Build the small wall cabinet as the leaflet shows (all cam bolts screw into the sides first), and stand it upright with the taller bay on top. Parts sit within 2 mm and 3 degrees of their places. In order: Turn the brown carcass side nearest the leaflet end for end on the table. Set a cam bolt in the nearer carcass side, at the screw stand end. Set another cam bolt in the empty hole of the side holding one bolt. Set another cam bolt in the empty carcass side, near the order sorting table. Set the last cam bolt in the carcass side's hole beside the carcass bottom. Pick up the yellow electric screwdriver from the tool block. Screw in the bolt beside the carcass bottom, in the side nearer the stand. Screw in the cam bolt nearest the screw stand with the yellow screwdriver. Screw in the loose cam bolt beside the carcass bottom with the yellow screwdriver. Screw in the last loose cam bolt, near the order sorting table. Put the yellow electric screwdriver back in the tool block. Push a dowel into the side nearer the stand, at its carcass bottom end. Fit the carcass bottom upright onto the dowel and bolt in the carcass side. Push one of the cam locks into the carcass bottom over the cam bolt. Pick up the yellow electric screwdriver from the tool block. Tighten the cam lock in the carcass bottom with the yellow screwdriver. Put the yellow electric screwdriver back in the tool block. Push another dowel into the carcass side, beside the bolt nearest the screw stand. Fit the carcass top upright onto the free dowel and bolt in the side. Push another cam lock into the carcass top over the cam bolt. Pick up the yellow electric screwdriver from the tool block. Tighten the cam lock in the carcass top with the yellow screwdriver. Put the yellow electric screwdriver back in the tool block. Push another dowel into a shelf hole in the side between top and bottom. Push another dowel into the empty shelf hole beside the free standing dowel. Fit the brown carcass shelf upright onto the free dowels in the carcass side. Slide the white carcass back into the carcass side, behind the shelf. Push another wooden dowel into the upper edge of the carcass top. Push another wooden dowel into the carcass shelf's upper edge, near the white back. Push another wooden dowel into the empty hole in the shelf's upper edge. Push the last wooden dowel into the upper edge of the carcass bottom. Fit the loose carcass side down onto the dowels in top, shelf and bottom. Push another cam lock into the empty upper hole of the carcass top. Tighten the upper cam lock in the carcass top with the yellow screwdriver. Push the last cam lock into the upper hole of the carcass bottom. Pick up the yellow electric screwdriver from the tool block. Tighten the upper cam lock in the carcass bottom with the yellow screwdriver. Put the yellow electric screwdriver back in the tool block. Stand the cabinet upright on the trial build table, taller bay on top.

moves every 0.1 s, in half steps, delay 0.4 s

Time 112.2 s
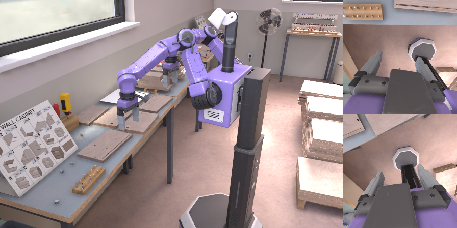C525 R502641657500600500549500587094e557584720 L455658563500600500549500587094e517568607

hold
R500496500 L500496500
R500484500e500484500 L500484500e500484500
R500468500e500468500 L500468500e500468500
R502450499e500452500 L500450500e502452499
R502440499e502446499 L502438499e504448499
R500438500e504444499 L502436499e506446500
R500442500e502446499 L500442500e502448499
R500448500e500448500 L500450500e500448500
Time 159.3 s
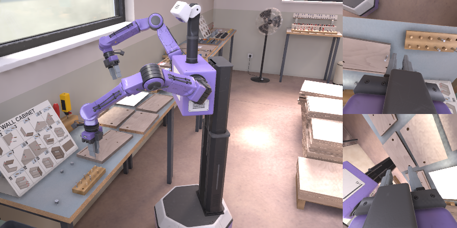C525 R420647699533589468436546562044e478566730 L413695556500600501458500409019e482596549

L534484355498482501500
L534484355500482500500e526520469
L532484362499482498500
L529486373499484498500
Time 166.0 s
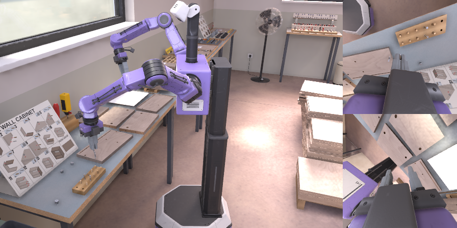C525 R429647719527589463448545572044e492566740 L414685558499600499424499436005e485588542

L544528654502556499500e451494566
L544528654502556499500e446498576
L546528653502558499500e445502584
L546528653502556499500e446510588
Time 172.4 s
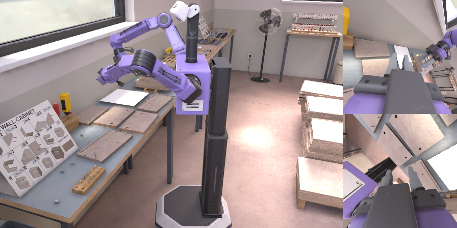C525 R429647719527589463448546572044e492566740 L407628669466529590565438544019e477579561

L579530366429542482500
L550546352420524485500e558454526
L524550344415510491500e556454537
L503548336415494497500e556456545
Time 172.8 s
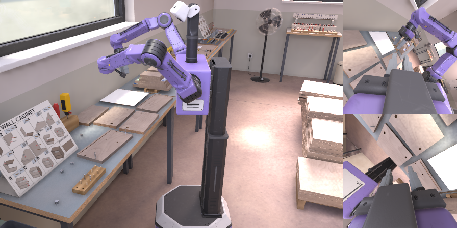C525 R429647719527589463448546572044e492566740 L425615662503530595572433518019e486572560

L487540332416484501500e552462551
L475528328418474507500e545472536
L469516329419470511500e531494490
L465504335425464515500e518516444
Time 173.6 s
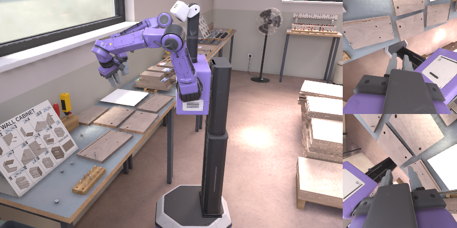C525 R429647719527589463448546572044e492566740 L433626609515592536565464567019e505560568

Le500504492
L498498494496498501500
hold
hold
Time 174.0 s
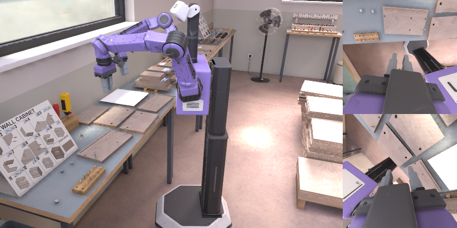C525 R429646719527589463448545572044e492566740 L428625585502600505551495586019e506564556

B500500501
B500500505
B500500513
B500500522
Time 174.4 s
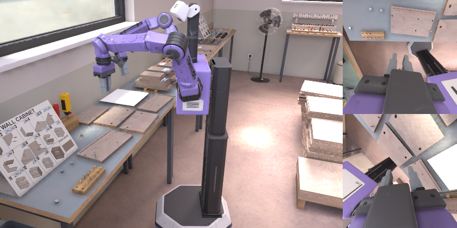C525 R429647719527589463448545572044e492566740 L427625582500600500548500587019e506565555

B500500531
L501502496 B500500540
R499500496 B500500548
Le498506494 B500500555
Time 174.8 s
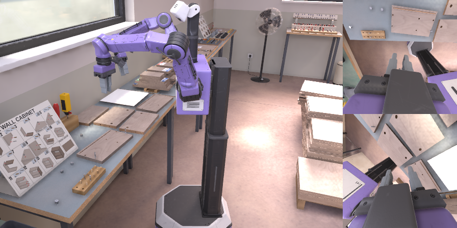C525 R428647717527589464446546571044e490566738 L428625580500600500547500589019e510565554

B500500561
B500500567
R501498497 L501500497 B500500573
B500500577
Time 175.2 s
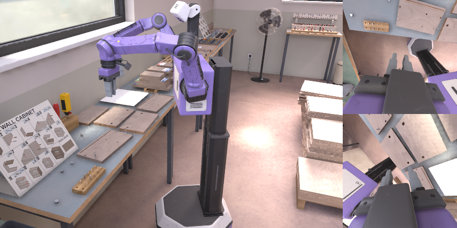C525 R421647702532589467438546564044e479566730 L438625567500600500536500593019e523565551

B500500581
B500500584
B500500586
R500500500 L503498501 B500500587
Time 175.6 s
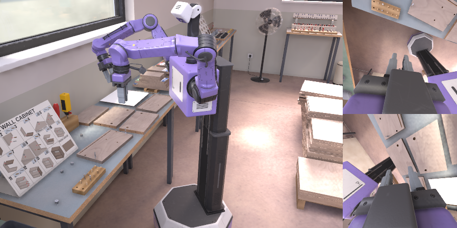C525 R414647681537589473428546553044e468566720 L454625550500600500519500598019e538565548

B500500587
B500500587
B500500585
L500500500 B500500582
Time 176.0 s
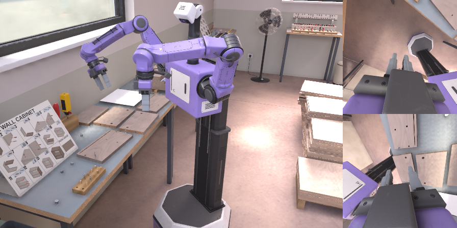C525 R411647650542589483418546534044e454566700 L481625532500600500495500600019e563565550

B500500578
B500500573
B500500568
B500500562
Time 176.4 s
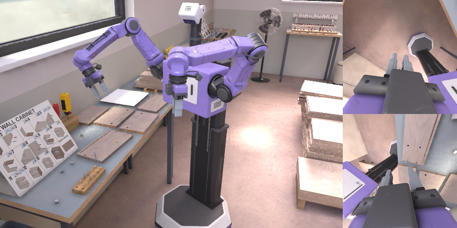C525 R416647617545589494412545513044e445566677 L512625521500600500471500596019e588565559

B500500555
R499500503 L498500501 B500500547
B500500540
B500500532
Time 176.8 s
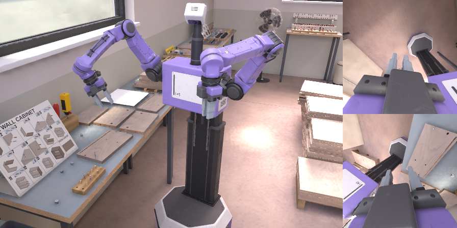C525 R427647588545589504411545492044e441566651 L544625517500600500449500586019e610565573

B500500523
R499500503 L498500501 B500500514
L496500501 B501500506
B510500501
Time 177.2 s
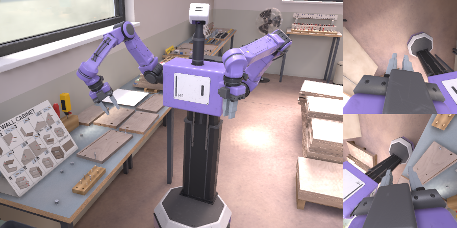C525 R436647575544589510413545481044e442566642 L560625518500600500439500579019e617565580

R498500501 B524500499
R496502495 B540500499
B551500500
L496506487 B558500500
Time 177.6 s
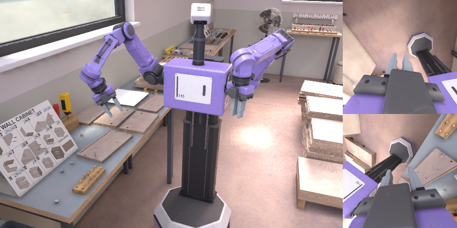C525 R440647570544589512414545477044e443566637 L567625519500600500435500576019e620565584

B557500500
B550500500
B538500500
B523500500
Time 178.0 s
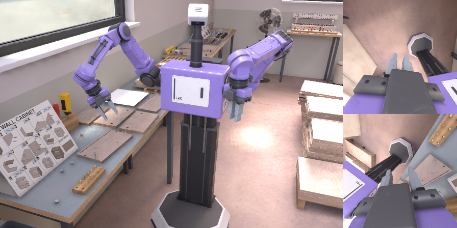C525 R434646558544589511414545477044e437566624 L561624507500600499436500576019e615565571

B508500497
B500500488
B498500474
B499500458
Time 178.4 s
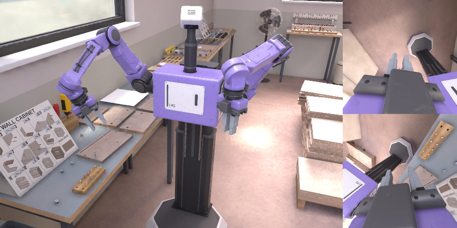C525 R426647537544589512414546477044e430566604 L553625486500600500436500576019e608565551

R494502500 L492500496 B500500445
B501500435
B500500428
R499500504 L499498504 B500500424
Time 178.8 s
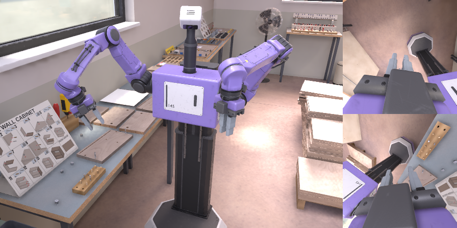C525 R424646540544589510413545480044e429566605 L549625485499600500438500579019e605565547

R502498506 B500500423
B500500425
B500500429
B500500437
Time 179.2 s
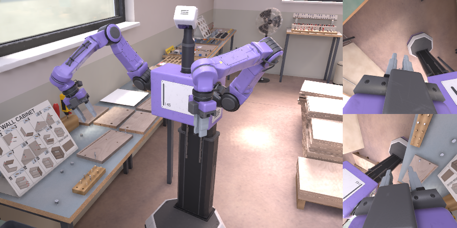C525 R411647559545589503411546495044e428566624 L524625482500600500453500588019e591565534

B500500448
L502500499 B500500462
R503498497 L504500499 B500500476
hold
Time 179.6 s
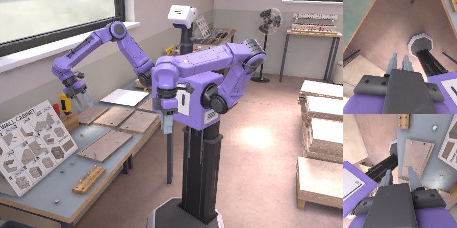C525 R401647586545589492412546515044e432566645 L495625487500600500473500596019e571565523

R502500493 L505502496
hold
hold
hold
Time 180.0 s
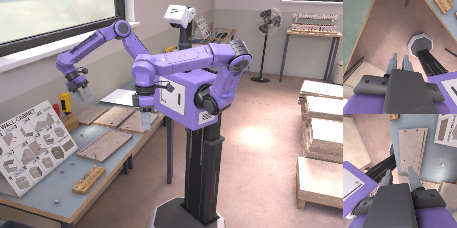C525 R398647602544589487415546525044e436566657 L480625492500600500485500599019e560565519

hold
hold
hold
R503502495500500500474
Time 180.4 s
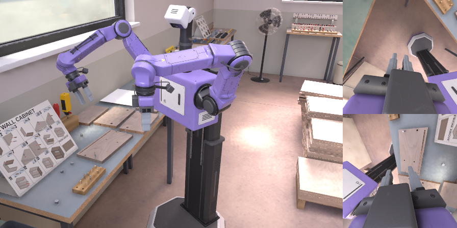C525 R399647601544589487415545525044e436566656 L480625492500600500485500599019e560565519

R506518473501500504500
R510538446503500510500
R517560413505500515500
R521574393506502519500
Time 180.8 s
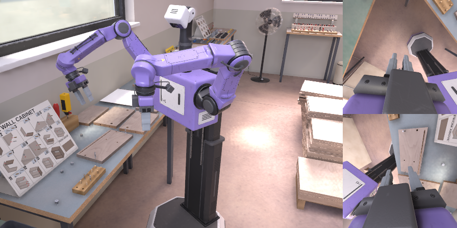C525 R399647602544589487415545525044e436566656 L480625492500600500485500599019e560565519

R525582379507502521500
R526584376507502521500
R525584375505502523500
R525584375505502523500
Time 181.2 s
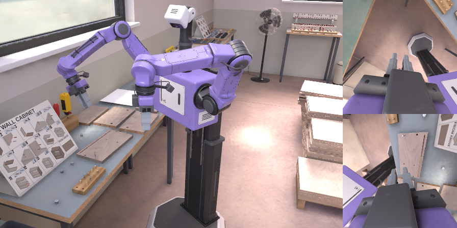C525 R401654592538592489412540526018e436567646 L480625492500600500485500599019e560565519

R525584375505502523500
R525586375505502522500
R525586373505502522500
R525584375505502522500e518586404
